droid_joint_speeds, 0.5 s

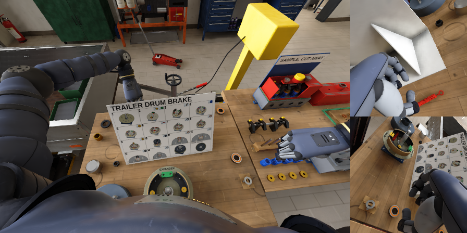R joints 112 98 -113 128 122 -78 -73, 291 -311 1091, 0 0 -100, -18 98 0, 13, tips 18 27 106, 17 66 107, 6 43 74, -10 41 66, -21 39 59. L joints 81 44 -98 70 119 -97 -127, 495 283 981, 0 0 -100, 88 48 0, 9, tips 18 -29 106, 18 -64 108, 7 -43 74, -10 -40 66, -21 -39 59. Torso joints 800. Base. Head 9 56. Camera 120 11 1499, 55 9 -83, 16 -99 0

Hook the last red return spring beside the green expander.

[0.00, 0.00, 0.00, 0.00, 0.00, 0.00, 0.00, 0.87, 0.000, 0.000, 0.000, 0.000, 0.000, 0.000, 0.000, 0.000, 0.000, 0.000, 0.000, 0.000, 0.000, 0.000, 0.000, -0.27, -0.14, 0.01, -0.26, -0.11, 0.16, -0.19, 0.90, 0.000, 0.000, 0.000, 0.000, 0.000, 0.000, 0.000, 0.000, 0.000, 0.000, 0.000, 0.000, 0.000, 0.000, 0.000, 0.000, 0.000, 0.000, 0.000, 0.00, 0.00]
